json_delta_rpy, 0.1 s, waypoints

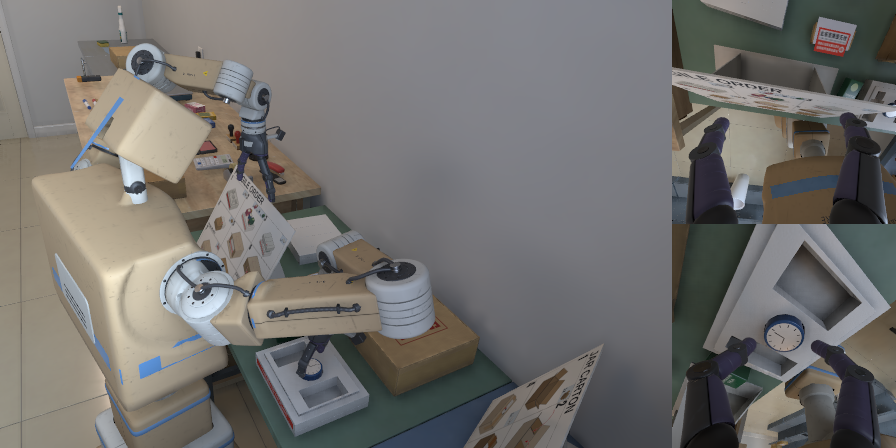R 253 -257 897, -9 20 -98, -92 -39 1, 64, tips 0 -41 146, 0 40 147. L 364 130 1127, 0 0 -100, 0 -100 0, 126, tips 0 75 146, 0 -74 147. Base. Camera -251 -855 1684, 59 64 -50, 76 -65 5

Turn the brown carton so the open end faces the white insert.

{"right": {"position": {"x": 22.4, "y": 0.4, "z": 26.2}, "rotation": {"roll": -0.6, "pitch": -0.5, "yaw": 0.0}, "grip": 0.83, "thumb": {"thumb_x": 0.0, "thumb_y": -26.0, "thumb_z": 0.0}, "index": {"index_x": 0.0, "index_y": 25.9, "index_z": 0.0}}, "left": {"position": {"x": -0.4, "y": 0.2, "z": 0.2}, "rotation": {"roll": -0.1, "pitch": -0.1, "yaw": 0.0}}, "base": {"forward": 0.4, "left": -0.4, "turn_left": 0.0}}
